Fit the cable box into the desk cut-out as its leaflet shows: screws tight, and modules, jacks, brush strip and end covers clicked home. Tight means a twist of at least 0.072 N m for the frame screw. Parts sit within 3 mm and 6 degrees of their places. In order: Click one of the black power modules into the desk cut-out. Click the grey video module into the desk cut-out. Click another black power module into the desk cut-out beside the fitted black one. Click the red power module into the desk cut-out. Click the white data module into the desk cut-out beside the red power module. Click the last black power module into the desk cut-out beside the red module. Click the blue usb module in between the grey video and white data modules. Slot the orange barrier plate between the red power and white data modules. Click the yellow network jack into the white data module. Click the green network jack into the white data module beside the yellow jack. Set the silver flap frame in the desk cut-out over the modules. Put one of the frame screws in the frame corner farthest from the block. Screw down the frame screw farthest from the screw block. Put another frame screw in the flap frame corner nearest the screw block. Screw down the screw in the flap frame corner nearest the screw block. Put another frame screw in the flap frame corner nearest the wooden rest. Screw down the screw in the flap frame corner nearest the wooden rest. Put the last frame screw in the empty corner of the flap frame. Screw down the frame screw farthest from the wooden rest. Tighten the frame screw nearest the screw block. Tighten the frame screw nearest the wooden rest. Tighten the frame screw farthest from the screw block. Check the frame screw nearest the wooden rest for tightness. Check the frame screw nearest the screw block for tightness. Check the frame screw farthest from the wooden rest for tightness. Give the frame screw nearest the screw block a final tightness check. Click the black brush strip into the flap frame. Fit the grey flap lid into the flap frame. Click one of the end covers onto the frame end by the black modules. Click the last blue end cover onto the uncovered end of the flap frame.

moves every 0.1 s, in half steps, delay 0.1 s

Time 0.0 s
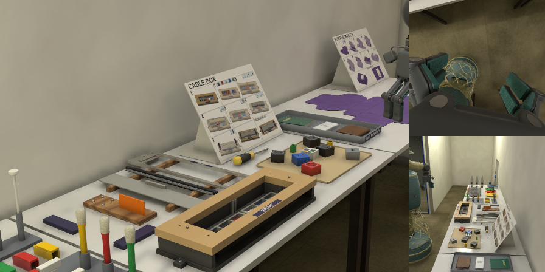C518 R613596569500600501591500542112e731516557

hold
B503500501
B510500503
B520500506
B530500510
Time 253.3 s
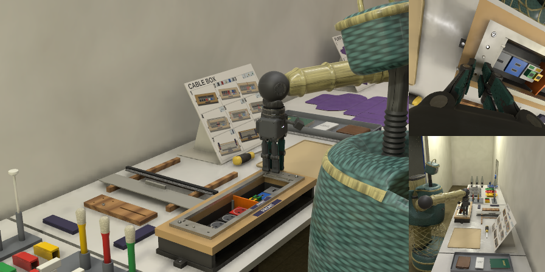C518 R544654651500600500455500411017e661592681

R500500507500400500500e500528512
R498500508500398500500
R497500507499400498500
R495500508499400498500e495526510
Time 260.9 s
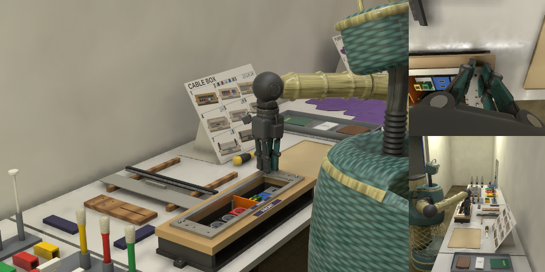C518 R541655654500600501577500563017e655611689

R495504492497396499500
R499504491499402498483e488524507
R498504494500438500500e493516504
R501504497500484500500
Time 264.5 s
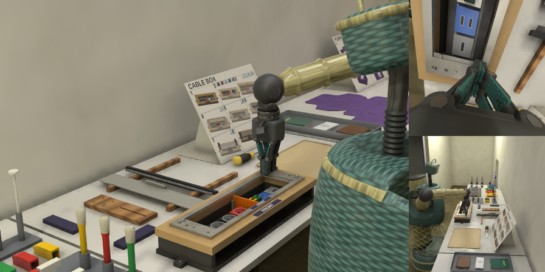C518 R541655650500600501424500565000e656579676

R503458508500494500510
R510452515500488500508
R515462524500482500513
R521480537500474500500
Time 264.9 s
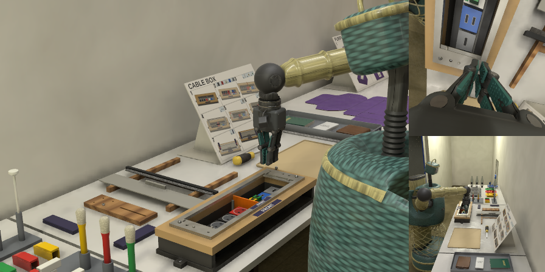C518 R542647652500600500420500560006e659578675

R526494545500468500510
R527500542500470500500
R522500536500474500500e525528506
R515502528502480499500e516524507
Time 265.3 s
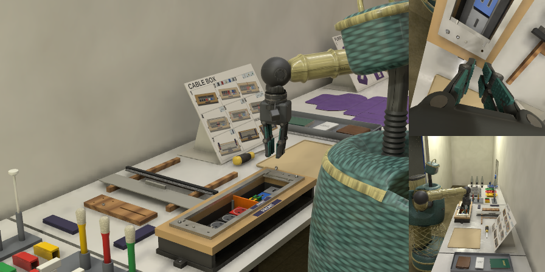C518 R548646662499600500409500541019e666582675

R510506520502486499500
R506512510500492500500
R502516503500496500503
hold
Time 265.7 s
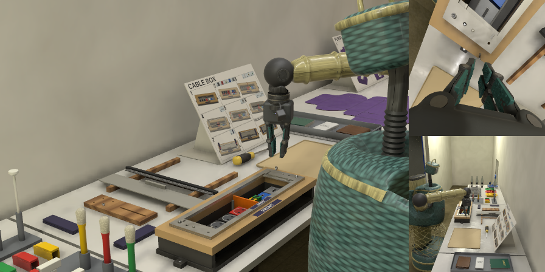C518 R550648666500600500405500532019e670587676

R499502498
hold
R500500500
hold
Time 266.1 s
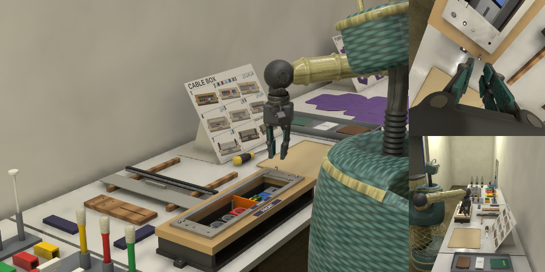C518 R550648666500600500405500532022e670587677

hold
hold
R499512498500496500500
R497526499500492500500
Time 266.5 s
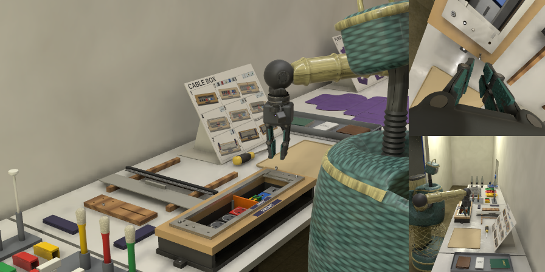C518 R550649666500600500405500532022e670587677

R498526501499494498500
R500518500500496500500
R499514498
R499510498
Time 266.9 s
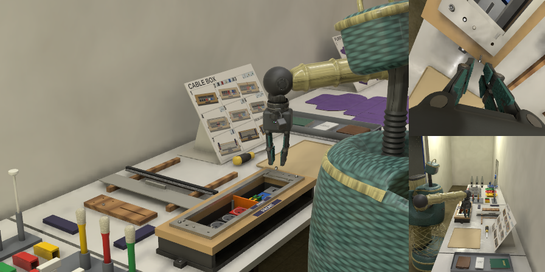C518 R549654666500600500404500528022e669589678

R499506498
R500504500
R500502500
hold
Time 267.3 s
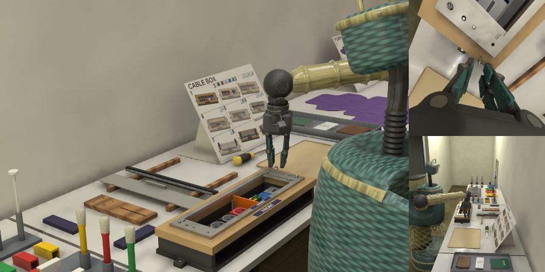C518 R549655666500600500404500528022e669589678

hold
R499500498
R499504498
R499506498
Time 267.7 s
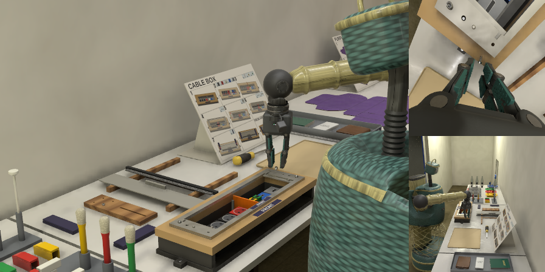C518 R549656666500600500404500528022e669589678

R500504500
R500504500
R500506500
R499506498
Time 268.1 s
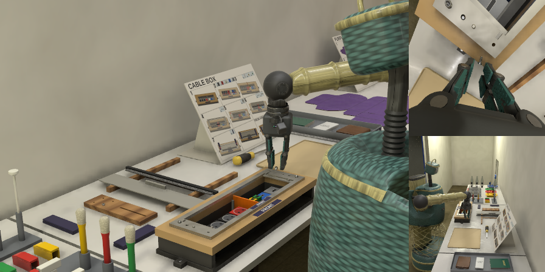C518 R549657666500600500404500528022e669590678

R500500500
hold
R499500498
hold
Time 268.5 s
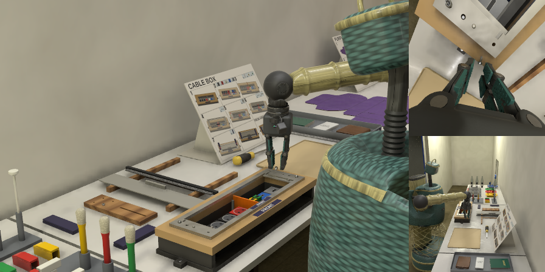C518 R549657666500600500404500528022e669590678

hold
hold
hold
R500500500499500498478
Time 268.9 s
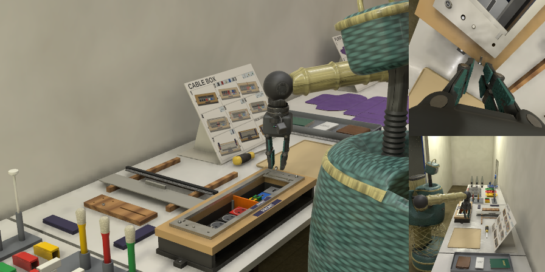C518 R549657666500600500404500528022e669590678

hold
hold
hold
hold
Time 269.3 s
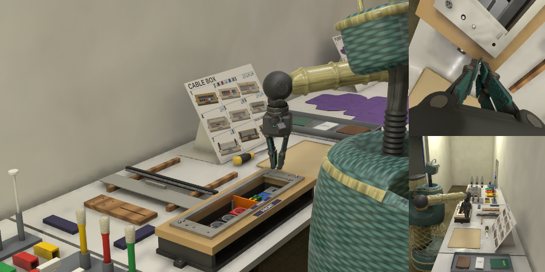C518 R549657666500600500404500528008e669590678

hold
hold
hold
R499478498
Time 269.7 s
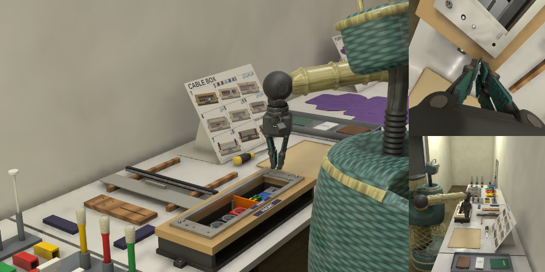C518 R549657666500600500404500528008e668590678

R497454499500498500500
R493444497500494500500
R488448496500488500500
R482464495500478500500
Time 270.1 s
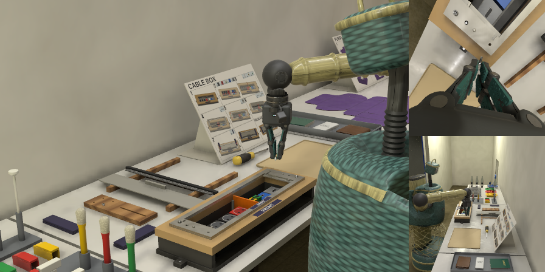C518 R548646665500600500403500523008e668585676

R476482492500472500500
R471496492500468500500
R469502491500466500500e468506513
R468502490500464500500
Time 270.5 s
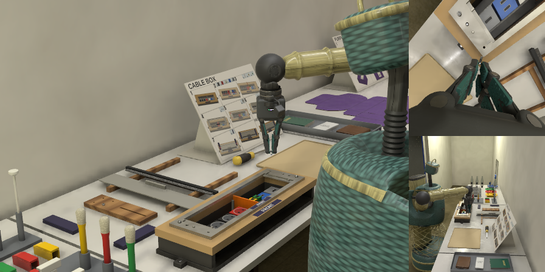C518 R543644664501600500400501502008e663584677

R469504491500464500500
R468502490499466503500
R469502489499466503500
R470502490500464500500
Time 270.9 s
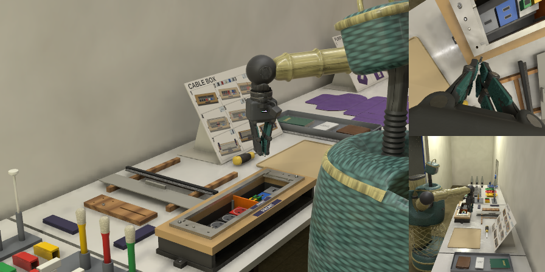C518 R536644662500600500403500475008e656584679

R469502491500464500500
R468502490500466500500
R470504490500466500500
R470502490500464500500e468510509
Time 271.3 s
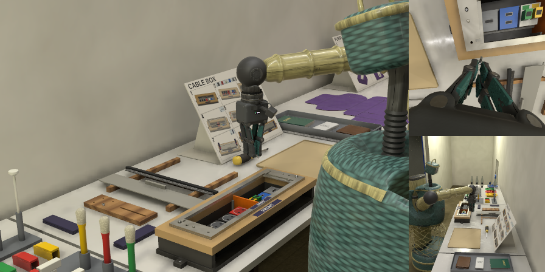C518 R529645659501600500415501447008e647585681

R469502489498464501500
R470504490498468501500
R474504493501472502500
R480514494501478502500
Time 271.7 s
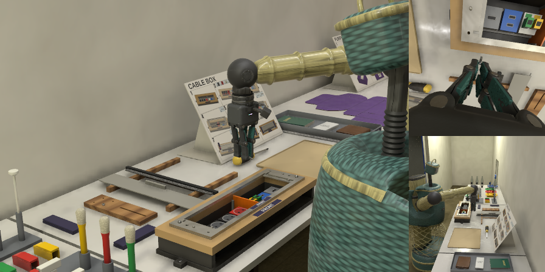C518 R523646657500600500429500429008e641586682

R485528495500482500500
R491548496500488500500
R493562497500492500500
R498562497e492530514
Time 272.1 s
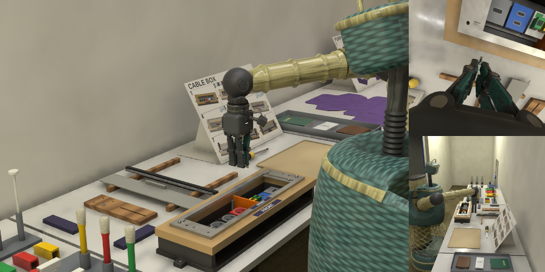C518 R520654656500600500438500421008e637589684

R499552498e496528512
R500536500
R500522500
R500510500
